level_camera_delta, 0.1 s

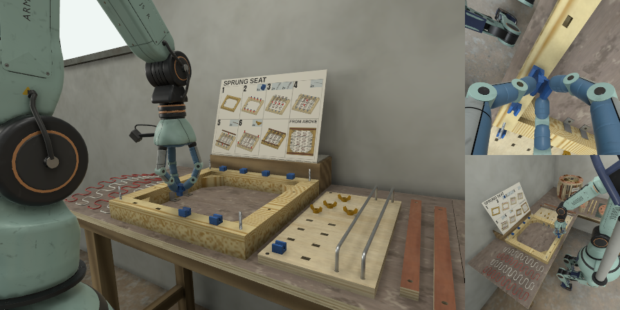R -131 178 642, 1 100 -1, 56 0 83, 19, tips 0 -16 145, 16 9 145, -16 9 145. Base. Camera 283, -1 18 98, 100 4 0

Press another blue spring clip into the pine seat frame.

R457507528501500502485t500511494i483493491m517491491 B500500500
